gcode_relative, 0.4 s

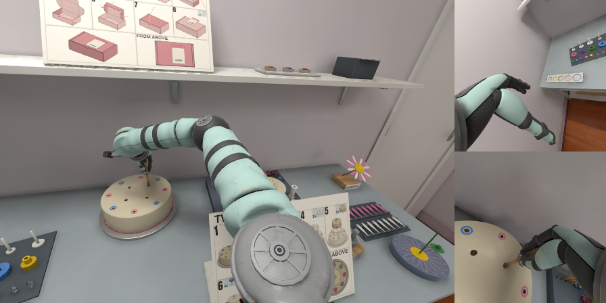R 587 -533 168, 1 -3 -100, 37 -93 3, 4, tips 12 32 105, 21 47 106, 6 50 106. L 408 365 508, 0 0 -100, -100 0 0, 81, tips 13 10 103, 18 -89 104, 3 -90 105. Base. Head -66 27. Camera 76 -84 617, 32 -81 -48, -91 -41 8

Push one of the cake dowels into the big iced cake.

T1 G91 G1 X0.0 Y0.0 Z0.0 A0.0 B0.0 C0.0 S27.0
T1 M100 (thumb) -0.3 -13.7 -0.7
T1 M100 (index) -0.8 12.8 -0.9
T1 M100 (middle) -0.6 11.0 -0.9
